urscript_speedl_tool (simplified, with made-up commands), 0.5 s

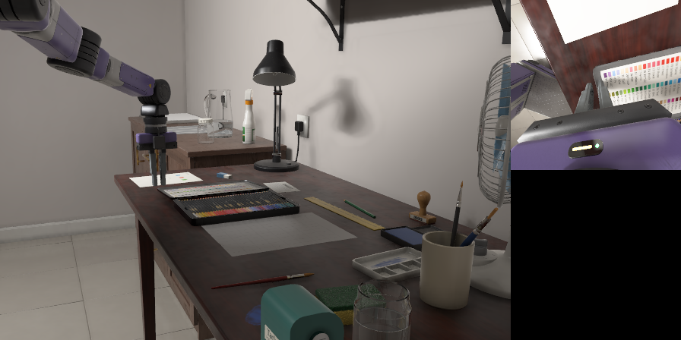R -283 339 1446, 4 100 -8, 92 0 39, 13. Camera 375, 0 21 98, 100 0 0

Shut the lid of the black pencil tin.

speedl(in_tool([0.002, -0.001, 0.028, 0.00, 0.00, 0.00]), a=5)
rq_move(225)
